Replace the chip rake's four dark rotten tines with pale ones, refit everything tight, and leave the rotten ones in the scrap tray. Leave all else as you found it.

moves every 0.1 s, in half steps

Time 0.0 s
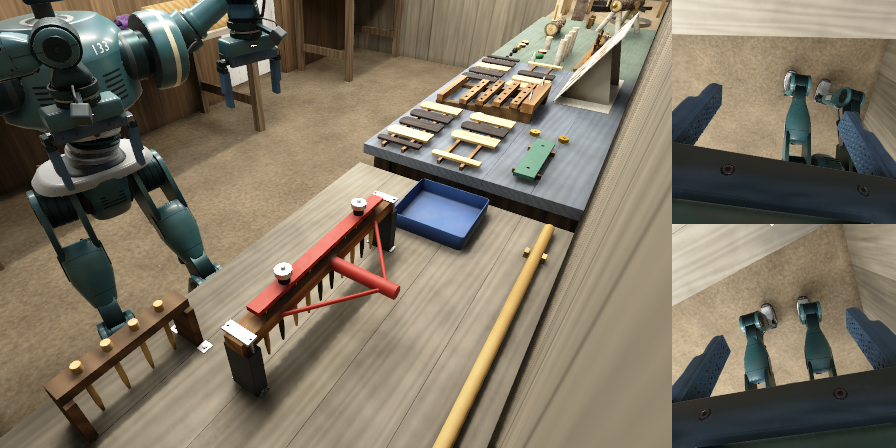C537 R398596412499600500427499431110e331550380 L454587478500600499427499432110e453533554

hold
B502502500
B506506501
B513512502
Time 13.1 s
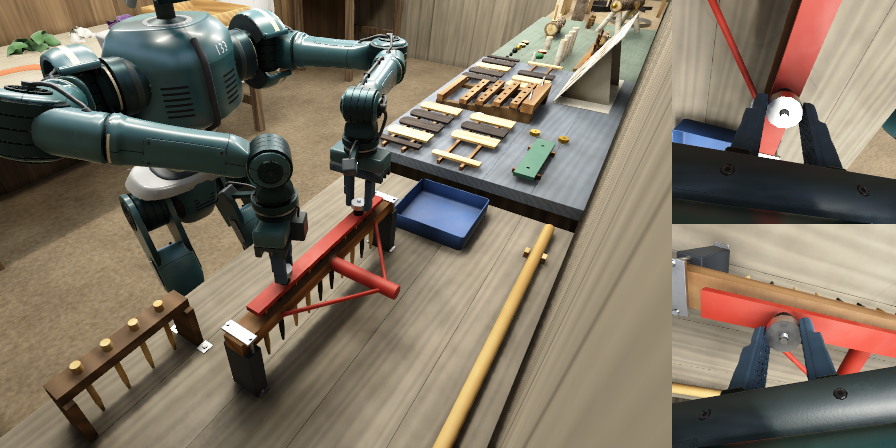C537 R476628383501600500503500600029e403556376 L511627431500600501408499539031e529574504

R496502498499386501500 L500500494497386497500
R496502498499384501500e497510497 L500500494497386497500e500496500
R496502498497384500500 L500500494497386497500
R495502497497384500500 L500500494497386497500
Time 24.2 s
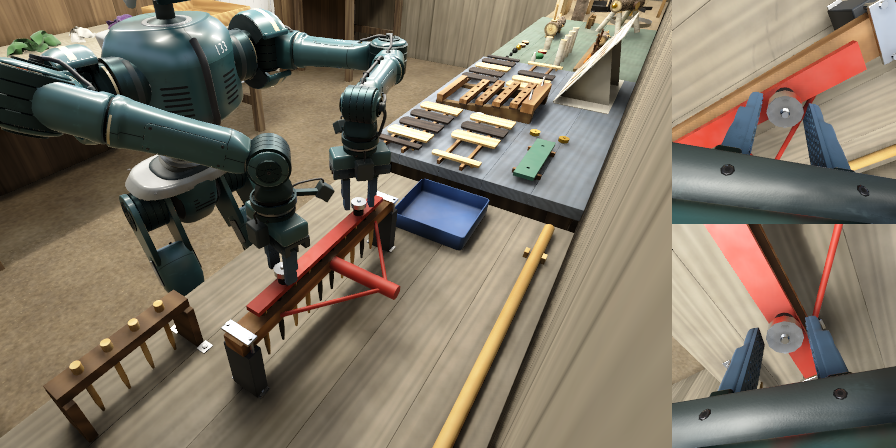C537 R475628383500600500561500420037e405548379 L510626431500600500599500516035e529574504

R500500500500460500500 L500500500500458500500
R499500501500418500500 L500500500500418500500
R499500501500396500500 L500500500500396500500e501498499
R499500501500386500500 L499500499499386499500
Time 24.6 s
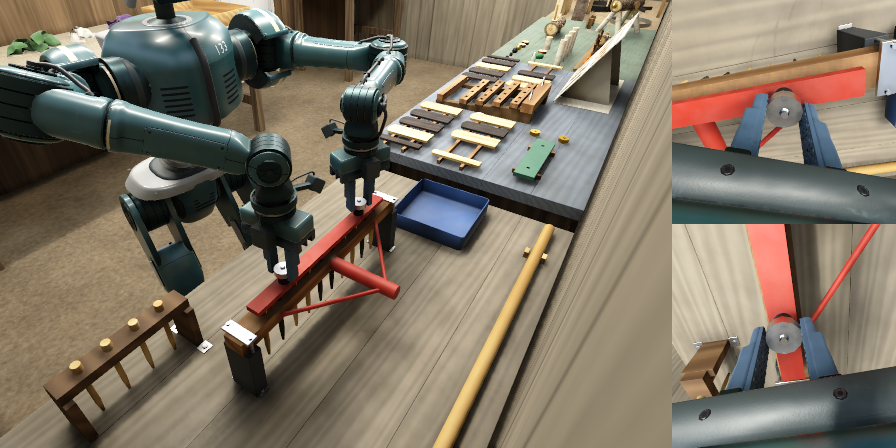C537 R475628383500600500591500458031e404550378 L511626431500600500580500561031e529574504

R499500501499384501500 L499500499499386499500
R499500501499384501500 L497500500499386499500e501498499
R499500501500384500500 L497500500499386499500
R499500501500384500500 L497500497499386499500
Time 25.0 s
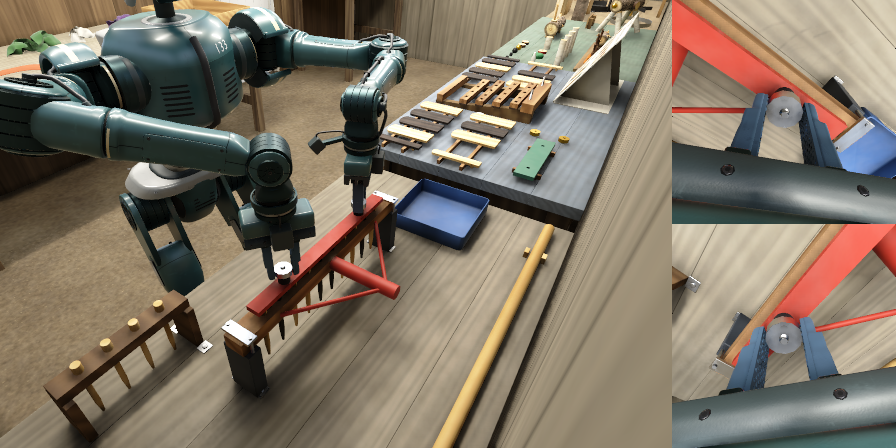C537 R476628383500600500592500540031e403554376 L511626431500600500508500600031e529574504

R499500501499386501500e495510497 L497500497499386499500e499498499
R499500501499386501500 L497500497499386499500
R499500501499386501500 L497500497497386500500
R499500501499386501500e499506499 L497500497496386498500e500498500
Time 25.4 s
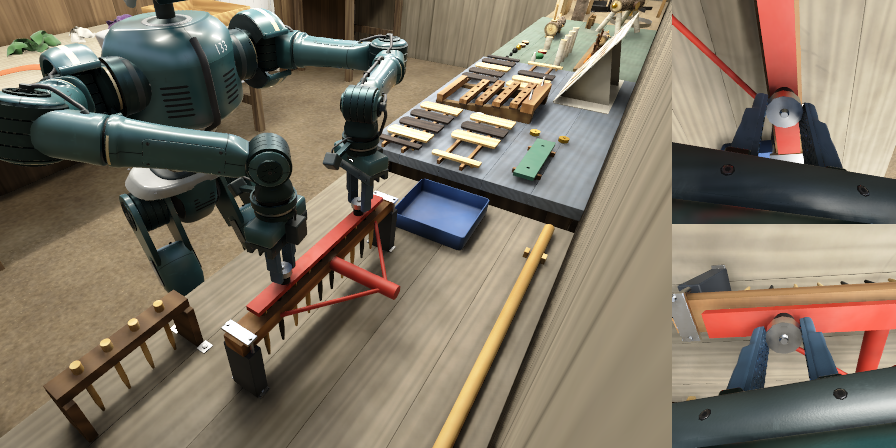C537 R476628383501600500532500595031e402557375 L511626431500600501431499573031e529574504

R499500501499386501500 L499500496497388497500
R497500500499384501500 L499500496497386497500
R497500500499386501500e497508497 L499500496497386497500e500498500
R497500500499386501500 L500500494497384497500
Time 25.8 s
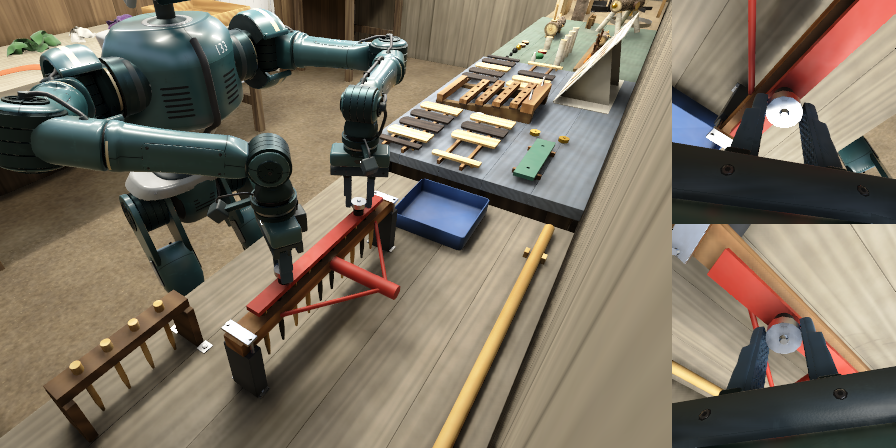C537 R476628383500600500451500587031e402558375 L510626432500600501400500498031e529574504

R497500500499386501500 L500500494497386497500
R497500500499386501500e499506499 L500500494497388497500e500498500
R497500500499384501500 L502500496497386497500
R497500500497386500500 L502498496499386496500
